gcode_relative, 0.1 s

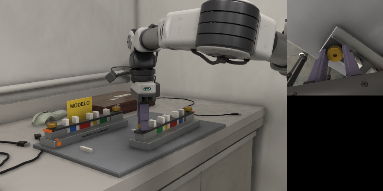R 591 221 78, 1 1 -100, 85 -53 0, 27. Camera -52 834 317, 71 -68 -18, -69 -72 -2

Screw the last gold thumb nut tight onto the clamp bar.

G91 G1 X0.0 Y0.1 Z0.0 A-0.3 B-0.1 C-12.1 S0.0
